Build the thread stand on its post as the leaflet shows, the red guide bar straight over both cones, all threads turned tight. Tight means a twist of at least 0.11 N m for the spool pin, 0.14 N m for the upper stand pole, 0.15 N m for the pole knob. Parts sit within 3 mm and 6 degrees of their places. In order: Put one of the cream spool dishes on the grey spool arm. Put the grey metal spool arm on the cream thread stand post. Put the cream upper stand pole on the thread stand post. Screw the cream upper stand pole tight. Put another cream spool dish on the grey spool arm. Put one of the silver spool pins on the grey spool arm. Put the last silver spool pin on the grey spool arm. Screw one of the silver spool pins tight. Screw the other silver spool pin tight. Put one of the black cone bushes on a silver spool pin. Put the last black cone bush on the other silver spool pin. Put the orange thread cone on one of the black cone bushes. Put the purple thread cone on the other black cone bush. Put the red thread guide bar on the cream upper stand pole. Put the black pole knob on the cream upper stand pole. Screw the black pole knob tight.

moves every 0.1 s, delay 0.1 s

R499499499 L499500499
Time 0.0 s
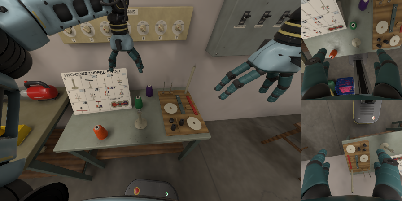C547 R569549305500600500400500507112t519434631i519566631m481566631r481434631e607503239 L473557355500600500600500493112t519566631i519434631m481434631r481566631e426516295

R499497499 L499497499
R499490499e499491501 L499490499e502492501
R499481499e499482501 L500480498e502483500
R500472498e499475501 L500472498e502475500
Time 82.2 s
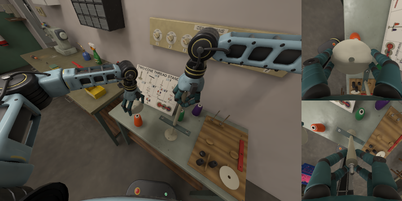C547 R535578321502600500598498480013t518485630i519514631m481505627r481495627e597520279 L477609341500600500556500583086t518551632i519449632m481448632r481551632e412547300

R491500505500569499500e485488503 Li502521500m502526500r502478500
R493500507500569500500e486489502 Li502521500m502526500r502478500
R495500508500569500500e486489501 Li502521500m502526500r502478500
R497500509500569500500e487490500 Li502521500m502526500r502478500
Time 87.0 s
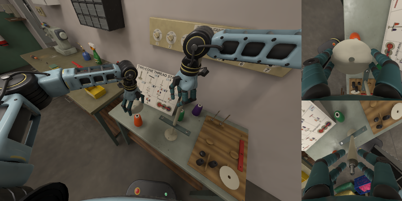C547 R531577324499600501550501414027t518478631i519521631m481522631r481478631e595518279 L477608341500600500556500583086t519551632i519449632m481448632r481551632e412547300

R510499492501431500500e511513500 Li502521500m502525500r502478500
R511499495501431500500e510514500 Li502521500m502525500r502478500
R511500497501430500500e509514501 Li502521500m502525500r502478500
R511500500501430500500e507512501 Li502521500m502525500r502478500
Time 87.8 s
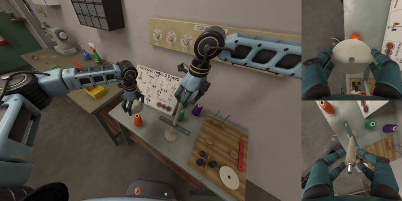C547 R538577323499600500582501558027t518478631i519521631m481522631r481478631e602527279 L477609341500600500556500583086t519551632i519449632m481448632r481551632e412547300

R505500509501430499500e497508506 Li502521500m502525500r502478500
R502499509501430499500e495507507 Li502521500m502525500r502478500
R500499509501430500500e494507508 Li502521500m502525500r502478500
R498499509500430500500 Li502521500m502525500r502478500
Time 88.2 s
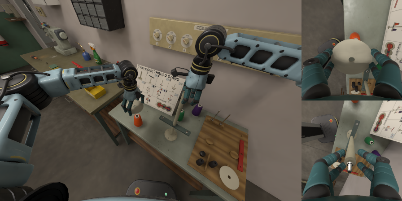C547 R540577326500600500513500599027t518478631i519521631m481522631r481478631e601530280 L477608341500600500556500583086t519551632i519449632m481448632r481551632e412547300

R497499509500431500500 Li502521500m502525500r502478500
R497499506500449500500 Li502521500m502525500r502478500
R497500503500471500500 Li502521500m502525500r502478500
Li502521500m502525500r502478500
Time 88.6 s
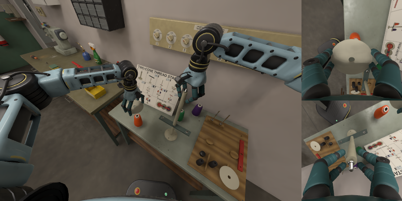C547 R539577329500600499439501579027t518478631i519521631m481522631r481478631e599532283 L477609341500600500556500583086t519551632i519449632m481448632r481551632e412547300

Li502521500m502525500r502478500
Li502521500m502525500r502478500
Li502521500m502525500r502478500
Li502521500m502525500r502478500
Rt500503500i500496500m500497500r500503500 Li502521500m502525500r502478500
R500499498t500504500i500495500m500496500r500504500 Li502521500m502525500r502478500
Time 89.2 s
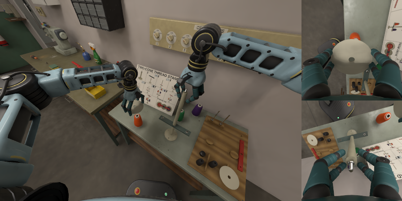C547 R539577329500600499432501573027t518478631i519521631m481522631r481478631e599533284 L477609341500600500556500583086t519551632i519449632m481448632r481551632e412547300

R500499497i500495500 Li502521500m502525500r502478500
Rt500504500i500495500m500496500r500504500 Li502521500m502525500r502478500
R500499497501501500500t500504500i500495500m500496500r500504500 Li502521500m502525500r502478500
R502499496500519500500i500499500m500496501r500504501 Li502521500m502525500r502478500
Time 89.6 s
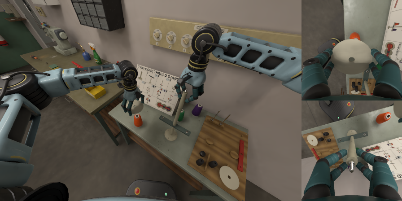C547 R539577329500600500432501573018t518483631i519517631m481518631r481483631e599533283 L477609341500600500556500583086t519551632i519449632m481448632r481551632e412547300

R504499492500542500500t500504500i500500499m500496500r500504500e504495495 Li502521500m502525500r502478500
R504500489500561500500t500499500i500500499m500496500r500504500e505492493 Li502521500m502525500r502478500
R503500487500570500500t501500500i500498499e505491492 Li502521500m502525500r502478500
R500500487500572500500t500505498i500488496m500492497r500508497e503492494 Li502521500m502525500r502478500
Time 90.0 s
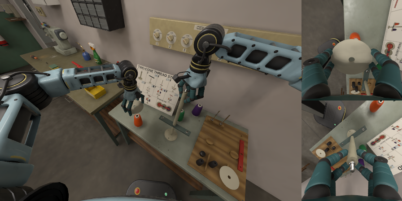C547 R540577327500600500475500597018t518484631i519518631m481513631r481487631e601531282 L477609341500600500556500583086t519551632i519449632m481448632r481551632e412547300

R498499488499573500500t500512495i500479492m500484492r500516492e502492495 Li502521500m502525500r502478500
R495499488499572500500t500517492i500472486m500477487r500523487e500491496 Li502521500m502525500r502478500
R493499489499572500500i500474488m500482490r500518490e498490497 Li502521500m502525500r502478500
R491499490500572499500e495488498 Li502521500m502525500r502478500
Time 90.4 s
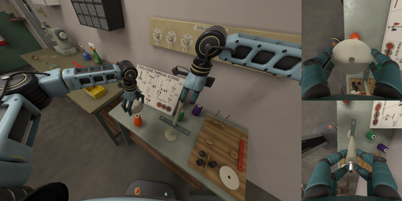C547 R539577323500600500557501582013t519486630i519514631m481506628r481495628e602528279 L477609341500600500556500583086t519551632i519449632m481448632r481551632e412547300

R490499493500573499500t500516493 Li502521500m502525500r502478500
R489499495500573500500 Li502521500m502525500r502478500
R488499498500573500500 Li502521500m502525500r502478500
R489499500500572500500e488487502 Li502521500m502525500r502478500
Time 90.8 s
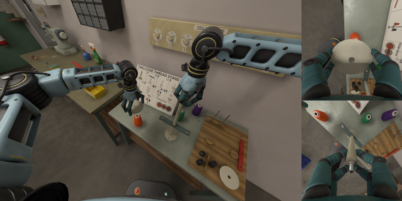C547 R536577321500600500599500511013t519486630i519514631m481505628r481495628e600524279 L477609341500600500556500583086t519551632i519449632m481448632r481551632e412547300

R489499503500572500500e487485501 Li502521500m502525500r502478500
R491499505500573500500e486485501 Li502521500m502525500r502478500
R492499507500573500500e486487501 Li502521500m502525500r502478500
R494499508500573500500e486487501 Li502521500m502525500r502478500
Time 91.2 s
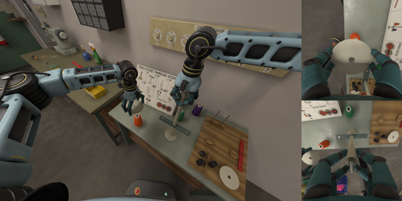C547 R532577322500600500573500432013t518486630i519514631m481505628r481495628e596520279 L477609341500600500556500583086t519551632i519449632m481448632r481551632e412547300

R497499509500573500500e486488501 Li502521500m502525500r502478500
R499499510500572500500e487488500 Li502521500m502525500r502478500
R501499510500572499500e487488499 Li502521500m502525500r502478500
R504499509500572499500e488488498 Li502521500m502525500r502478500
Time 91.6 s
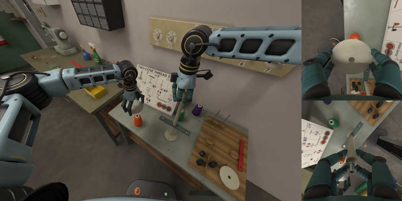C547 R531577326500600500496500400013t518486630i519514631m481505628r481495628e592515279 L477609341500600500556500583086t519551632i519449632m481448632r481551632e412547300

R506499508500573499500e489488497 Li502521500m502525500r502478500
R508499507500573500500e491488495 Li502521500m502525500r502478500
R510499505500573500500 Li502521500m502525500r502478500
R511499503500572500500 Li502521500m502525500r502478500
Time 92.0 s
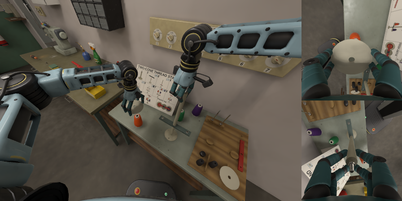C547 R532577329500600500422500438013t518486630i519514631m481505628r481495628e588511277 L477609341500600500556500583086t519551632i519449632m481448632r481551632e412547299

R512499500500572499500 Li502521500m502525500r502478500
R512499498500572499500 Li502521500m502525500r502478500
R511499495500571500500i499475487 Li502521500m502525500r502478500
R508499495500553500500 Li502521500m502525500r502478500
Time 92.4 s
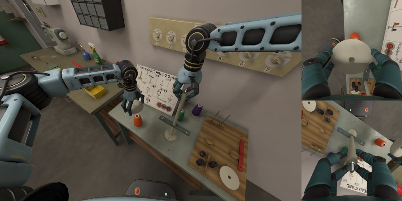C547 R536577330500600500402500518013t518486630i519514631m481505628r481495628e586506274 L477608341500600500556500583086t519551632i519449632m481448632r481551632e412547299

R504498495500530500500 Li502521500m502525500r502478500
R501499497 Li502521500m502525500r502478500
Li502521500m502525500r502478500
R499499498499500500500 Li502521500m502525500r502478500
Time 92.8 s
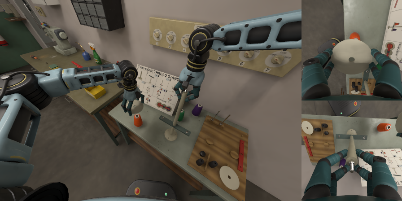C547 R538577330500600501415500552013t518486630i519514631m481505628r481495628e585503272 L477608341500600500556500583086t519551632i519449632m481448632r481551632e412547300

Li502521500m502525500r502478500
Li502521500m502525500r502478500
Ri499474487 Li502521500m502525500r502478500
R499498498500499500500t500510496i499484493m500490495r500510495 Li502521500m502525500r502478500
R499498498500497500500t500502499i500497499m500498499r500502499 Li502521500m502525500r502478500
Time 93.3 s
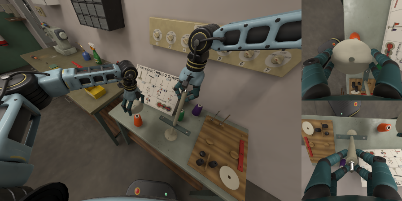C547 R538577330500600500415500552013t518486630i519514631m481505628r481495628e585504272 L477608341500600500556500583086t519551632i519449632m481448632r481551632e412547300

R498499498500492500500t500498500i500502500m500502500r500498500 Li502521500m502525500r502478500
R497499499500482500500t500496500i500504500m500504500r500496500 Li502521500m502525500r502478500
R495499499500469500500t500494500i500506500m500509501r500491501e500506507 Li502521500m502525500r502478500
R493499500500453500500t500493500i500506500m500511502r500489502e502509509 Li502521500m502525500r502478500
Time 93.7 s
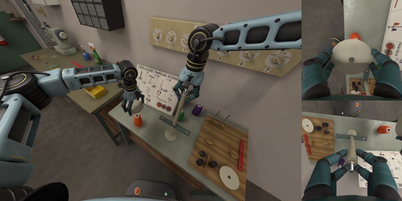C547 R537577330500600500411500545018t518483630i519517631m481508628r481492628e585504273 L477608341500600500556500583086t519551632i519449632m481448632r481551632e412547300

R491500500500440500500t500497501i500504500m500510503r500490503e503512511 Li502521500m502525500r502478500
R490500499500434501500i500501500m500507502r500492502e505514512 Li502521500m502525500r502478500
R490500497500431501500m500505501 Li502521500m502525500r502478500
R490500494500431501500 Li502521500m502525500r502478500
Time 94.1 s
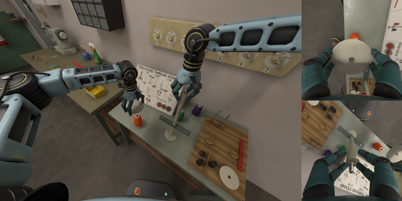C547 R535577330501600500401501483028t518478631i519522631m481518630r481482630e587508276 L477609341500600500556500583086t519551632i519449632m481448632r481551632e412547300

R492500492501431500500 Li502521500m502525500r502478500
R493500490501431501500 Li502521500m502525500r502478500
R495499489500431501500 Li502521500m502525500r502478500
R497500488500430500500e507512504 Li502521500m502525500r502478500
